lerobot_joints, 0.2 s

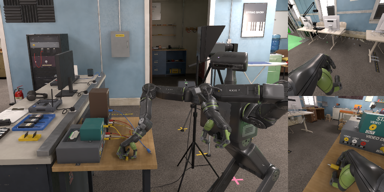R joints 96 46 -119 104 -144 46 -54, 580 -172 836, 24 45 -86, 89 -46 1, 12, tips 18 28 106, 18 66 107, 6 43 74, -10 40 66, -21 39 60. L joints 138 43 -122 106 82 -109 161, 492 331 1106, 51 12 -85, 24 -97 1, 12, tips 17 -27 106, 18 -66 108, 6 -43 74, -10 -40 66, -21 -39 59. Torso joints 344. Base. Camera 1103 895 1516, -49 -83 -26, -86 51 -1
{"right_j1.pos": 96.4, "right_j2.pos": 46.0, "right_j3.pos": -118.6, "right_j4.pos": 104.0, "right_j5.pos": -143.9, "right_j6.pos": 45.6, "right_j7.pos": -53.6, "right_grip.pos": 12, "right_thumb_x.pos": 17.8, "right_thumb_y.pos": 27.5, "right_thumb_z.pos": 105.7, "right_index_x.pos": 17.5, "right_index_y.pos": 65.6, "right_index_z.pos": 107.4, "right_middle_x.pos": 6.4, "right_middle_y.pos": 43.0, "right_middle_z.pos": 73.7, "right_ring_x.pos": -9.7, "right_ring_y.pos": 40.1, "right_ring_z.pos": 65.6, "right_little_x.pos": -21.4, "right_little_y.pos": 38.9, "right_little_z.pos": 59.6, "left_j1.pos": 138.3, "left_j2.pos": 42.9, "left_j3.pos": -121.9, "left_j4.pos": 105.9, "left_j5.pos": 81.9, "left_j6.pos": -108.8, "left_j7.pos": 161.1, "left_grip.pos": 13, "left_thumb_x.pos": 17.4, "left_thumb_y.pos": -27.4, "left_thumb_z.pos": 106.0, "left_index_x.pos": 17.6, "left_index_y.pos": -66.1, "left_index_z.pos": 107.6, "left_middle_x.pos": 5.9, "left_middle_y.pos": -43.3, "left_middle_z.pos": 74.1, "left_ring_x.pos": -9.6, "left_ring_y.pos": -40.3, "left_ring_z.pos": 65.8, "left_little_x.pos": -21.3, "left_little_y.pos": -38.8, "left_little_z.pos": 59.4, "t1.pos": 343.7, "forward.pos": 0.0, "left.pos": 0.0, "turn_left.pos": 0.0}

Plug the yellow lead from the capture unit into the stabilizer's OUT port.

{"right_j1.pos": 96.3, "right_j2.pos": 45.9, "right_j3.pos": -118.7, "right_j4.pos": 103.9, "right_j5.pos": -143.9, "right_j6.pos": 45.5, "right_j7.pos": -53.5, "right_grip.pos": 12, "right_thumb_x.pos": 17.6, "right_thumb_y.pos": 27.4, "right_thumb_z.pos": 105.9, "right_index_x.pos": 17.9, "right_index_y.pos": 65.6, "right_index_z.pos": 107.6, "right_middle_x.pos": 6.4, "right_middle_y.pos": 44.0, "right_middle_z.pos": 74.7, "right_ring_x.pos": -9.8, "right_ring_y.pos": 40.7, "right_ring_z.pos": 65.4, "right_little_x.pos": -21.2, "right_little_y.pos": 39.0, "right_little_z.pos": 59.7, "left_j1.pos": 138.2, "left_j2.pos": 42.9, "left_j3.pos": -121.9, "left_j4.pos": 105.8, "left_j5.pos": 81.9, "left_j6.pos": -108.8, "left_j7.pos": 161.1, "left_grip.pos": 12, "left_thumb_x.pos": 17.4, "left_thumb_y.pos": -27.5, "left_thumb_z.pos": 106.0, "left_index_x.pos": 17.6, "left_index_y.pos": -65.9, "left_index_z.pos": 107.6, "left_middle_x.pos": 5.9, "left_middle_y.pos": -43.4, "left_middle_z.pos": 74.3, "left_ring_x.pos": -9.7, "left_ring_y.pos": -39.9, "left_ring_z.pos": 65.2, "left_little_x.pos": -20.9, "left_little_y.pos": -38.8, "left_little_z.pos": 59.2, "t1.pos": 343.7, "forward.pos": 0.0, "left.pos": 0.0, "turn_left.pos": 0.0}
